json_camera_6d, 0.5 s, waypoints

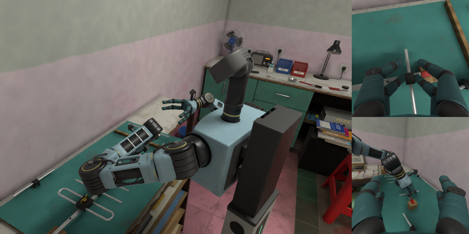R -16 -24 1163, -79 29 -54, -60 -52 61, 112, tips 19 -66 131, 19 66 131, -19 66 131, -19 -66 131. L -210 168 1149, -51 55 66, 60 -33 73, 26, tips 19 22 131, 19 -21 131, -19 -16 131, -19 15 130. Base. Camera 804, 9 -88 -47
{"right": {"position": [-0.016, -0.024, 1.163], "rotation": [0.103, -0.806, -0.583, -0.601, -0.517, 0.609], "gripper": 0.112, "thumb": [0.019, -0.066, 0.131], "index": [0.019, 0.066, 0.131], "middle": [-0.019, 0.066, 0.131], "ring": [-0.019, -0.066, 0.131]}, "left": {"position": [-0.210, 0.168, 1.149], "rotation": [-0.615, -0.772, 0.161, 0.599, -0.325, 0.732], "gripper": 0.026, "thumb": [0.019, 0.022, 0.131], "index": [0.019, -0.021, 0.131], "middle": [-0.019, -0.016, 0.131], "ring": [-0.019, 0.015, 0.130]}, "base": [0.000, 0.000, 0.000]}

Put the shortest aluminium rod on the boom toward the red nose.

{"right": {"position": [-0.016, -0.024, 1.163], "rotation": [0.103, -0.806, -0.583, -0.602, -0.517, 0.609], "gripper": 0.112, "thumb": [0.019, -0.066, 0.131], "index": [0.019, 0.066, 0.131], "middle": [-0.019, 0.066, 0.131], "ring": [-0.019, -0.066, 0.131]}, "left": {"position": [-0.212, 0.180, 1.154], "rotation": [-0.630, -0.764, 0.144, 0.572, -0.330, 0.751], "gripper": 0.027, "thumb": [0.019, 0.022, 0.131], "index": [0.019, -0.021, 0.131], "middle": [-0.019, 0.000, 0.124], "ring": [-0.019, 0.000, 0.124]}, "base": [0.000, 0.000, 0.000]}
